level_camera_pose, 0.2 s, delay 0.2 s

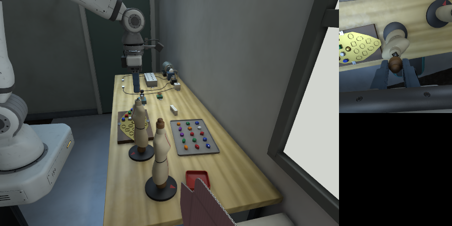R -119 253 678, 0 100 0, 11 0 -99, 24. Base. Camera 562, 1 47 88, 100 -1 0
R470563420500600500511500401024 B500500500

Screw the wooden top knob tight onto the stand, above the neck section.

R470569420500600500520500402014
